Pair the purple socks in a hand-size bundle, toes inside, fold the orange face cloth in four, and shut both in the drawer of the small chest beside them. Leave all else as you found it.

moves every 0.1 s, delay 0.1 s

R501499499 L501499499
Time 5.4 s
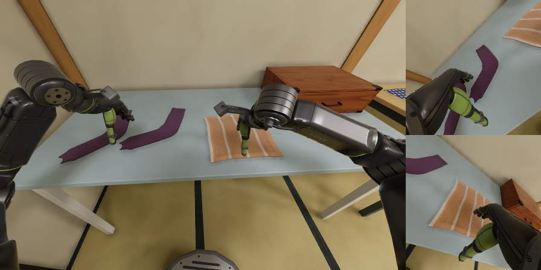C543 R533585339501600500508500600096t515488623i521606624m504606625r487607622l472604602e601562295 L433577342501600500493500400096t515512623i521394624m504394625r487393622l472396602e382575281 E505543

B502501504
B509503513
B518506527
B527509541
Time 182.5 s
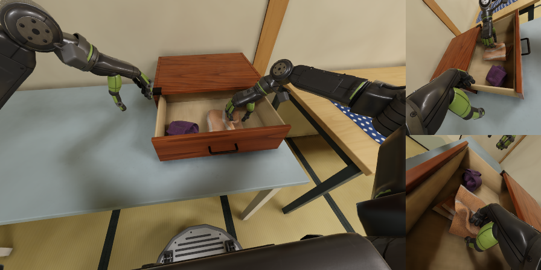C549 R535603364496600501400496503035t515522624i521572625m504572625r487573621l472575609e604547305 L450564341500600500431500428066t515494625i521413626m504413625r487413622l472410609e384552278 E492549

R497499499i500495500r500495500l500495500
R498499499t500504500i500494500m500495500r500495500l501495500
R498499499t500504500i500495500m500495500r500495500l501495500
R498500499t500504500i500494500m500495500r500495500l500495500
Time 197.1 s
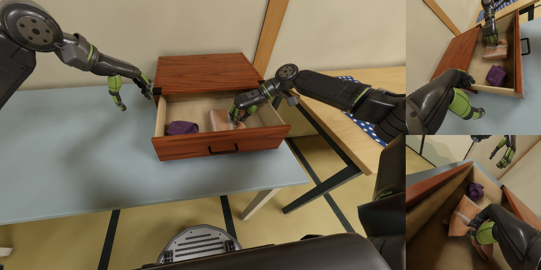C549 R534601359481598498402481490003t515537625i521554626m505555626r488545621l473549609e606551303 L450564341500600500431500428066t515494625i521413626m504413625r487413622l472410609e384552278 E492549

R497483498500502497500
R498484498500501497500
R498487498500501498500
R498492498500501499500
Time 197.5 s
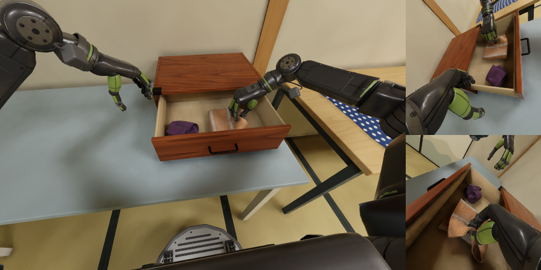C549 R533595358485599499401485492003t515537625i521554626m505555626r488544620l473549609e606547303 L450564341500600500431500428066t515494625i521413626m504413625r487413622l472410609e384552278 E492549

R499497499
hold
hold
hold
R495493498500501499500
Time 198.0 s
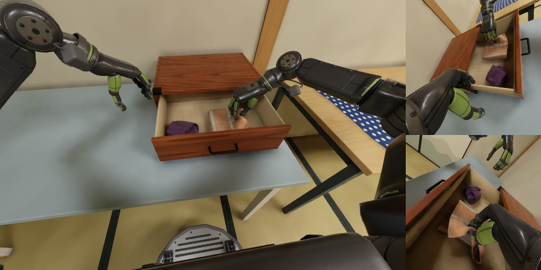C549 R533593358486599499401486493003t515537625i521554626m505555626r488544620l473549609e606546303 L450564341500600500431500428066t515494625i521413626m504413625r487413622l472410609e384552278 E492549

R489486497
R484480497501501498500e493485504
R481479496501502497500e492485505
R479479495500503497500e491486505
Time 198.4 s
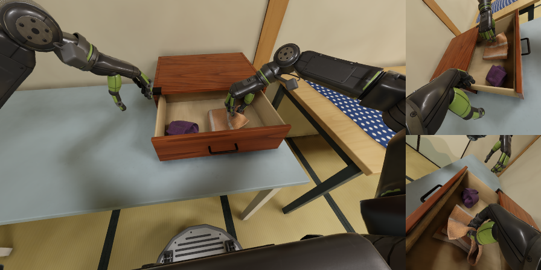C549 R528587357488599500401488495003t515537625i521554626m505555626r488544620l473549609e605543304 L450564340500600500431500428066t515494625i521413626m504413625r487413622l472410609e384552278 E492549

R479483494500504497500
R482491492500505497500
R487498492501506497500
R499508492500505498500
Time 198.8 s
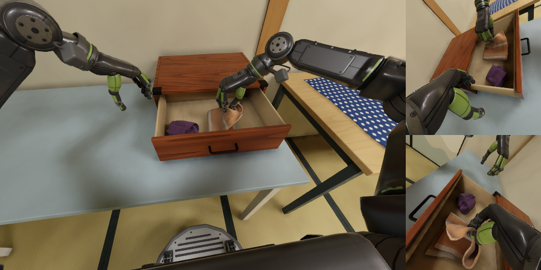C549 R520582355492600500400492501003t515537625i521554626m505555626r488544620l473549609e602538306 L450564341500600500431500428066t515494625i521413626m504413625r487413622l472410609e384552278 E492549

R510515493500504500500
R515519494500504501500
R514518494500503500500
R511518494500502500500
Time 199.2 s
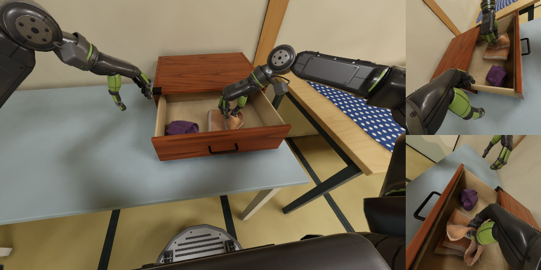C549 R523588352493600501400493507003t515537625i521554626m505555626r488544620l473549609e605539303 L450564341500600500431500428066t515494625i521413626m504413625r487413622l472410609e384552278 E492549

R508518495500502500500e507504494
R507517496
R506515496
R506515496500501500500
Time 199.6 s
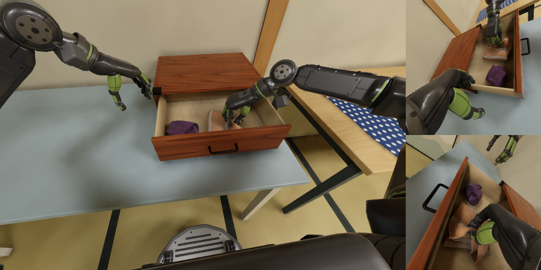C549 R527596351493600501401493509003t514537625i521554626m505555626r488544620l473549609e609542300 L450564341500600500431500428066t515494625i521413626m504413625r487413622l472410609e384552278 E492549

R505512497
R503507498
hold
hold
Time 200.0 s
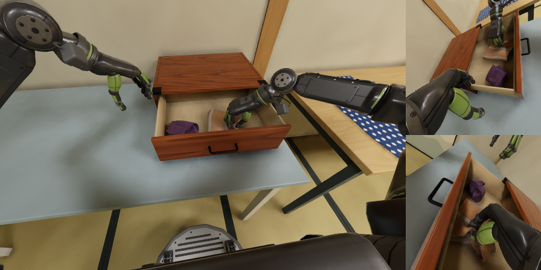C549 R529601350492600501401492510003t514537625i521554626m505555626r488544620l473549609e610545299 L450564341500600500431500428066t515494625i521413626m504413625r487413622l472410609e384552278 E492549

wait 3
R501500501
R501500504500499499500
R502501505
R502501505500499500500
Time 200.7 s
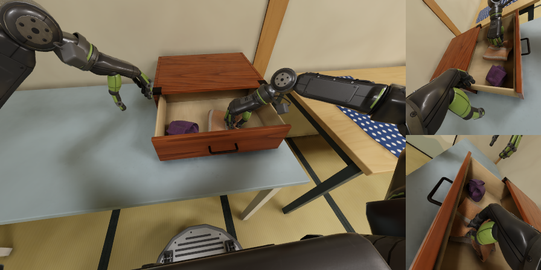C549 R529601351493600501401493509003t514537625i521554626m505555626r488544620l473549609e610545300 L450564341500600500431500428066t515494625i521413626m504413625r487413622l472410609e384552278 E492549

hold
hold
hold
R502500500t505537481i498480490m500491495r500502500l498503501
R503499500t502513494i499500498m499507499r498516503l496513503
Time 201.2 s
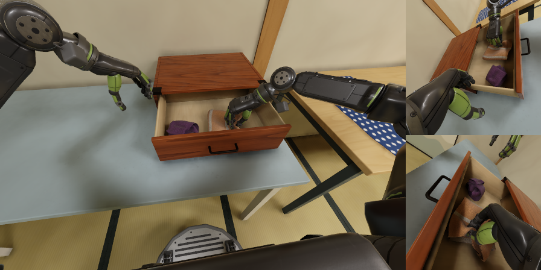C549 R530601352492600501401492508003t514537625i521554626m505555626r488544620l473549609e609545300 L450564341500600500431500428066t515494625i521413626m504413625r487413622l472410609e384552278 E492549

R504499500t501483500i500522500m499519500r498533503l498530502
R504499499t500471500i499526500m499523500r499534501l501533499
R504498499t501466500i499525499m500521500r501526498
R504498499t500480499i499522497m500521498r503517497l502512498
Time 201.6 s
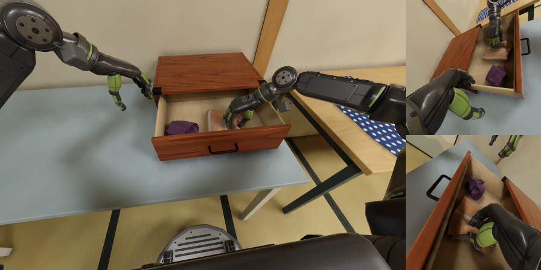C549 R531601352493600501401493509030t515526625i521571626m504571625r486572623l470576612e610545300 L450564341500600500431500428066t515494625i521413626m504413625r487413622l472410609e384552278 E492549

R504497499t500494499i500513497m500517498r503514497l501505499
R504495498t500501500i501503500m500511499r500504500
R504484499i501496501m500498501r499498501
R504472500500501499500m500493501
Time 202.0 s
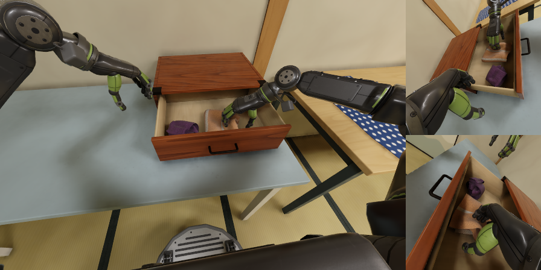C549 R533600352493600501401493508070t515507624i521590624m504593624r489591620l472588609e611545298 L450564341500600500431500428066t515494625i521413626m504413625r487413622l472410609e384552278 E492549

R505465501m500493501e500483497
R507464502500502498500e500483497
R511463505500504498500
R516463508500505498500
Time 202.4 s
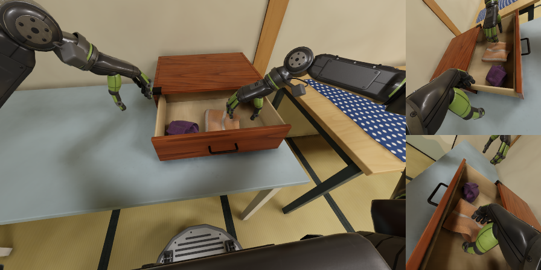C549 R535587353494600501401494510063t515508624i521586625m504586625r488586621l472588609e612540297 L450564341500600500431500428066t515494625i521413626m504413625r487413622l472410609e384552278 E492549

R521464512500506497500
R524465514499507497500
R528468516499508497500
R531472517500508498500e498488498
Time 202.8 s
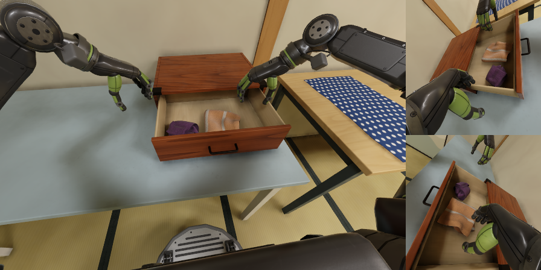C549 R544572358498600501402498519063t515508624i521586625m504586625r488586621l472588609e612536296 L450564341500600500431500428066t515494625i521413626m504413625r487413622l472410609e384552278 E492549

R534478517500509499500
R535484516500510499500
R530490513500508499500
R521493509500505499500
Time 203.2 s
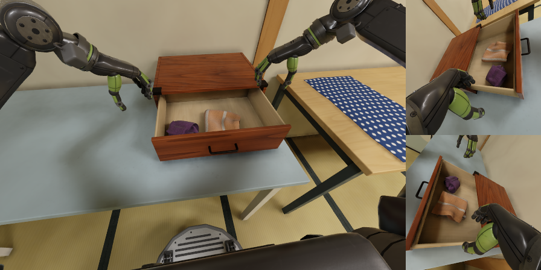C549 R559563366500600500405500532063t515508624i521586625m504586625r488586621l472588609e612532295 L450564341500600500431500428066t515494625i521413626m504413625r487413622l472410609e384552278 E492549

R510496504500503500500
hold
hold
R499499499
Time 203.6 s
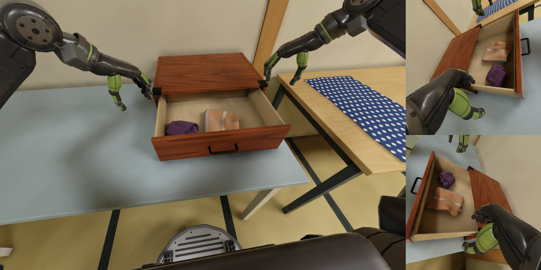C549 R564561368500600500407500537063t515508624i521586625m504586625r488586621l472588609e612532295 L450564341500600500431500428066t515494625i521413626m504413625r487413622l472410609e384552278 E492549

L501499499t500494500i500506500m500506500r500506500l500506500
L508500496500498500500t500488500i500512500m500512500r500512500l500512500
L517502493500494500500m500512500r500512500l500511500
L530503489500490500500t500489500i500512500m500512500r500512500l500511500
L540504485500487500500t500490500i500512500m500512500r500513500l500512500
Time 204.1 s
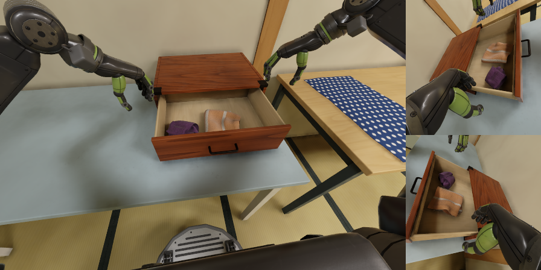C549 R564561368500600500407500537063t515508624i521586625m504586625r488586621l472588609e612532295 L453564339500600500434500425047t515485625i521423626m504423625r487423622l473421609e385552279 E492549

L546505483500485500500t500490500i500513500m500512500r500513500l500512500
L549505482500484500500t500489500m500510500r500506500l500510500
L550505482500484500500t500490500i500506500m500505500r500505500l500505500
L550506481500483500500t500495500m500503500l500503500
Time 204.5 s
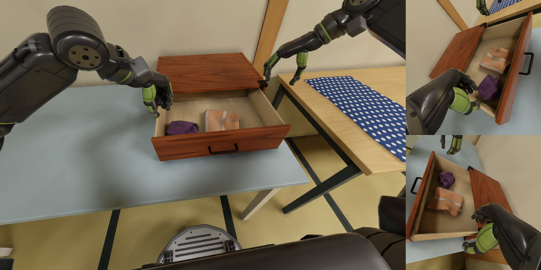C549 R564561368500600500407500537063t515508624i521586625m504586625r488586621l472588609e611532295 L472567333500600500451500413021t515473625i521437626m504437625r487437622l472434609e393549288 E492549

L549506479500483499500t500499500m500501500e546484526
L547507477500483499500t501495498i500504499m500503499
L545508473500483499500t500498500i500501500m500501500e552480519
L543508470500482499500t500499500e553467512
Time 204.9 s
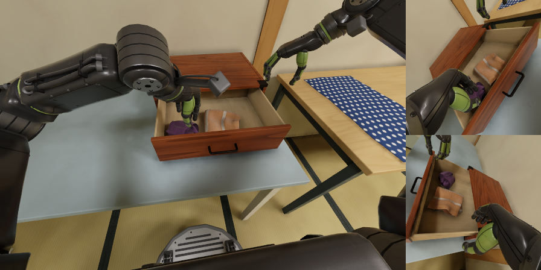C549 R564561368500600500407500537063t515508624i521586625m504586625r488586621l472588609e611532295 L494570325500600500474500404012t515467624i521440626m504440625r487439622l472437609e412542299 E492549

L540509466500482500500e555455504
L537512464500482500500e557454497
L532519467500484500500e555460491
L526527473500486499500e550476491
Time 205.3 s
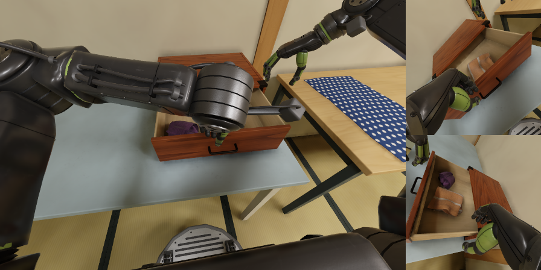C549 R564562368500600500407500537063t515508624i521586625m504586625r488586621l472588609e611532295 L512575311499600500500500400010t515466624i521441626m504441625r487439622l472437609e436526302 E492549

L516535485500490499500e536502500
L507540496e520523508
L500541505e507533511
L498536510e498539512
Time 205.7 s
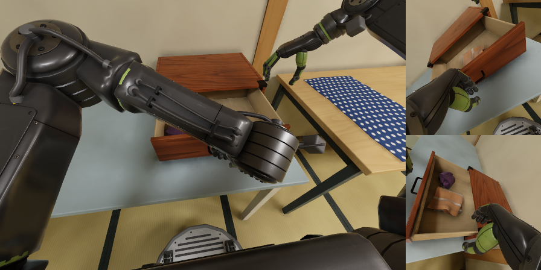C549 R564562369500600500407500537063t515508624i521586625m504586625r488586621l472588609e611532295 L520590305500600500514500401011t515466624i521441626m504440625r487439622l472437609e451524302 E492549

L497521519e492538510
L495507527501500500500e486529507
L494502538504499500500m500494502e484524505
L493502546506499500500m500492503e486518503
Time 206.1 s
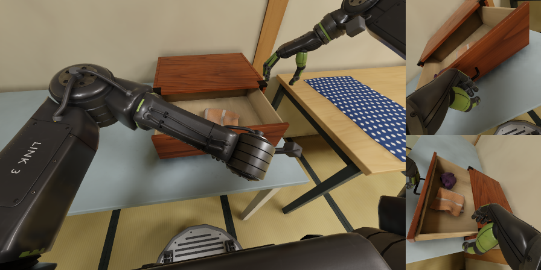C549 R564561369500600500407500537063t515508624i521586625m504586625r488586621l472588609e611532295 L519600312500600501514501401008t515466624i521441626m504446623r487440622l472437609e448539306 E492549

L492501549506500501500m500491503e487518502
L492500549506500501500m500489503r500500499e487520502
L492499549507500500500m500489503e491520501
L492499549508500500500m500488503e491518501
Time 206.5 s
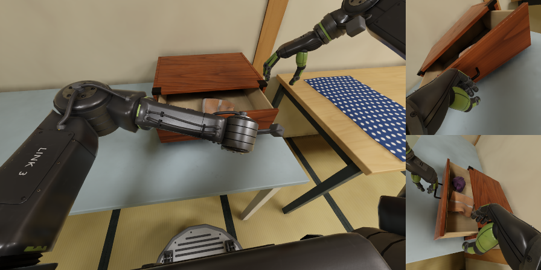C549 R564562369500600500407500537063t515508624i521586625m504586625r488586621l472588609e611532295 L516600331498600510514510401008t515466624i521441626m504445624r487440622l472437609e443547307 E492549

L492499549507500501500e495513501
Re500499501 L492498549507500501500m499490503r500500501e497514500
L492499546507500500500m499490503
L492498542506500500500m499490503
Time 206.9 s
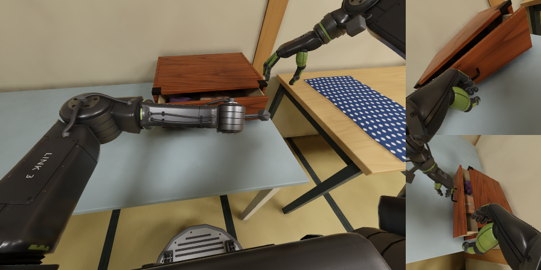C549 R564561369500600500407500537063t515508624i521586625m504586625r488586621l472588609e611532295 L514600349496598519514519403010t515466624i521441626m504442624r487440621l472437609e441553307 E492549

L493497532504500500500
L495497522
L496497515
L496497512
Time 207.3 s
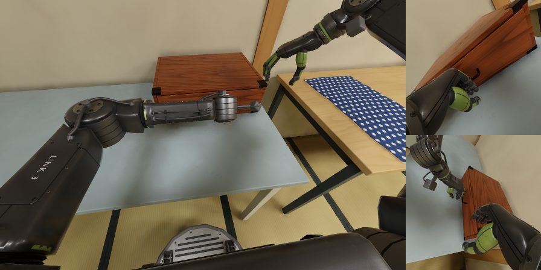C549 R564562368500600500407500537063t515508624i521586625m504586625r488586621l472588609e611532295 L512601363496597525513525404011t515466624i521441626m504439625r487440622l472437609e441555307 E492549

L496497511m500488504
hold
Lm500482506r500498500
Lm500480506r500497500
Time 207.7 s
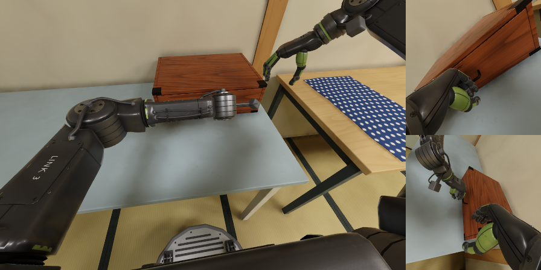C549 R564561369500600500407500537063t515508624i521586625m504586625r488586621l472588609e611532296 L511600367496597526514526404007t515466624i521441626m504447623r488442621l472437609e442556308 E492549

L497498505t500505500i500495500m500474505r500493500l500495500
L498497498t500517500i500483500m500462503r500478500l500488501
L498494488t500528500i500473500m501446498r499467500l498475500
L495488476498500500500t500524500i500476500m501449497r501468499l499479500e491492500
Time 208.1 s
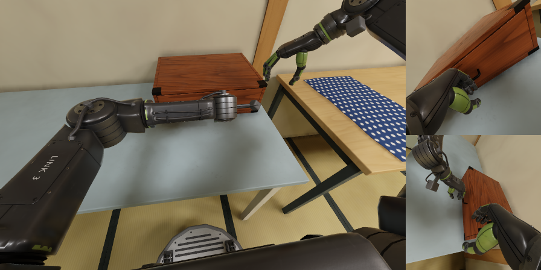C549 R564561369500600500407500537063t515508624i521586625m504586625r488586621l472588609e611532296 L512600365496597526514526404019t515471625i521435626m504440624r488436621l472432610e442556307 E492549

L489481468496500499500m501461496r501481499l501487499e485486500
L478476466491501499500m500479495r500497500l502496499
L468470469488501498500t500502500m499508502r499504501l501497499
L464467472487500498500m499517504
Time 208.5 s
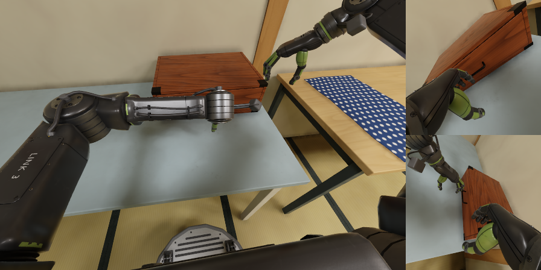C549 R564561368500600500407500537063t515508624i521586625m504586625r488586621l472588609e611532295 L506593351497598518514518403080t515495625i521411626m505389621r488406621l472411609e435551306 E492549

L466470475488500499500m499518504
L473476481490500499500m500512502
L481482487493500499500
L490489492m500503500
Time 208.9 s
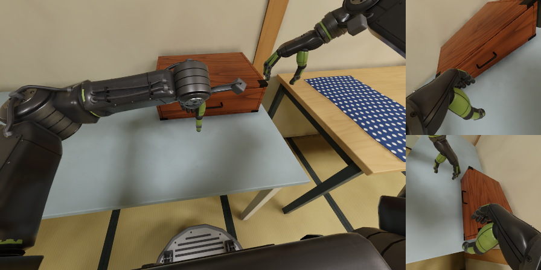C549 R564561368500600500407500537063t515508624i521586625m504586625r488586621l472588609e611532295 L494582341500600502515502401071t515496625i521411626m504409625r487410621l472409609e422547303 E492549

hold
hold
hold
hold
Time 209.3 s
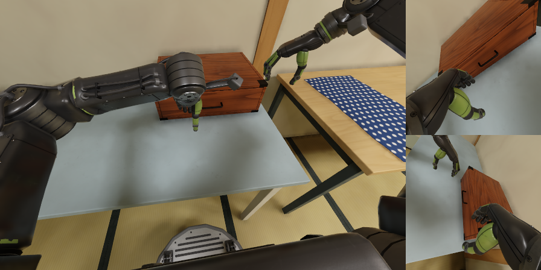C549 R564561368500600500407500537063t515508624i521586625m504586625r488586621l472588609e611532295 L492581340500600500515500401070t515496625i521411626m504411625r487410621l472409609e420546302 E492549

hold
hold
hold
hold
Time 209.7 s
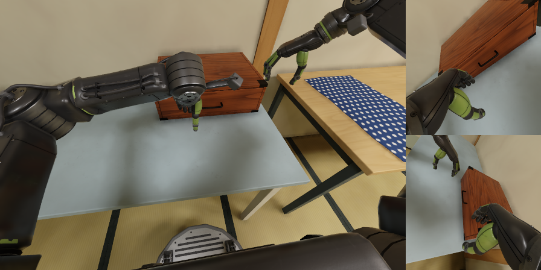C549 R564561368500600500407500537063t515508624i521586625m504586625r488586621l472588609e611532295 L492581340500600500515500401070t515496625i521411626m504411625r487410621l472409609e420546303 E492549

hold
hold
hold
hold
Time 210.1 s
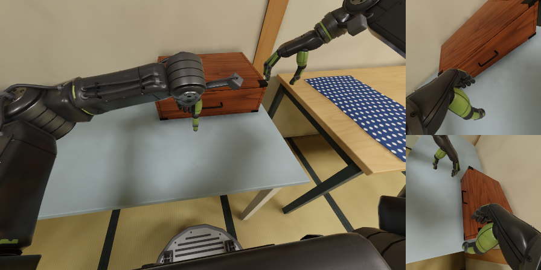C549 R564561368500600500407500537063t515508624i521586625m504586625r488586621l472588609e611532295 L492581340500600500515500401070t515496625i521411626m504411625r487410621l472409609e420546302 E492549

done
